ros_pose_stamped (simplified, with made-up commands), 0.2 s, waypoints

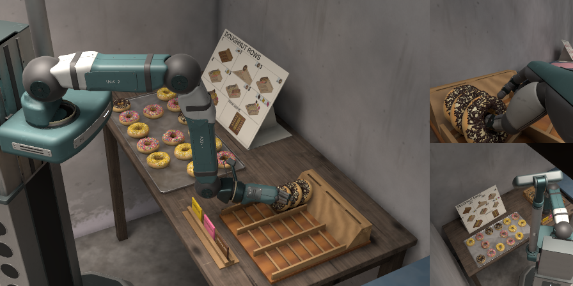R 659 199 843, 54 60 -59, 84 -37 39, 21, tips 15 22 124, 15 72 126, 6 44 69. Base. Camera 836 -1047 1903, -25 78 -57, 95 31 1
pose: {position: {x: 0.6587, y: 0.1989, z: 0.8428}, orientation: {x: -0.699, y: -0.555, z: -0.444, w: 0.076}}
gripper: {position: 0.0212}
thumb: {thumb_x: 0.0149, thumb_y: 0.0218, thumb_z: 0.1241}
index: {index_x: 0.0151, index_y: 0.0719, index_z: 0.1257}
middle: {middle_x: 0.0064, middle_y: 0.0440, middle_z: 0.0685}
base: {forward: 0.0000, left: 0.0000, turn_left: 0.000}

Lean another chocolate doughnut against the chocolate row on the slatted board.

pose: {position: {x: 0.6548, y: 0.1950, z: 0.8461}, orientation: {x: -0.701, y: -0.554, z: -0.444, w: 0.073}}
gripper: {position: 0.0206}
thumb: {thumb_x: 0.0150, thumb_y: 0.0226, thumb_z: 0.1241}
index: {index_x: 0.0151, index_y: 0.0717, index_z: 0.1258}
middle: {middle_x: 0.0063, middle_y: 0.0432, middle_z: 0.0731}
base: {forward: 0.0000, left: 0.0000, turn_left: 0.001}
